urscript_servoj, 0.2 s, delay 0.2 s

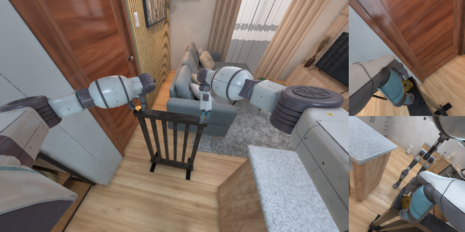R joints 105 6 -101 53 114 -107 -142, 736 28 911, 0 0 -100, -98 -19 0, 51, tips 22 22 153, 30 94 155, 5 94 154. L joints 78 59 -66 101 44 -112 127, 671 476 909, 0 0 -100, 6 -100 0, 51, tips 21 -22 153, 30 -94 154, 6 -94 155. Torso joints 491. Base. Head 20 46. Camera 185 28 1457, 65 24 -72, 34 -94 0
servoj([1.8268, 0.0986, -1.7589, 0.9273, 1.9810, -1.8595, -2.4792]) # right
rq_move(146) # right
set_thumb([0.022, 0.022, 0.153]) # right
set_index([0.030, 0.094, 0.155]) # right
set_middle([0.005, 0.094, 0.154]) # right
servoj([1.3571, 1.0354, -1.1452, 1.7629, 0.7699, -1.9506, 2.2128]) # left
rq_move(145) # left
set_thumb([0.021, -0.022, 0.153]) # left
set_index([0.030, -0.094, 0.154]) # left
set_middle([0.006, -0.094, 0.155]) # left
set_torso([0.491])
set_base([0.000, 0.000, 0.0000])
set_head([0.3498, 0.8029])

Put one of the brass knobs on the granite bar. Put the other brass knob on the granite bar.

servoj([1.7897, 0.2146, -1.6753, 1.0033, 2.1021, -1.6508, -2.0138]) # right
set_index([0.030, 0.093, 0.155]) # right
servoj([1.3479, 1.1710, -1.1993, 1.9014, 0.6801, -1.6225, 1.8231]) # left
rq_move(147) # left
set_index([0.030, -0.093, 0.154]) # left
set_base([0.000, 0.000, 0.0001])
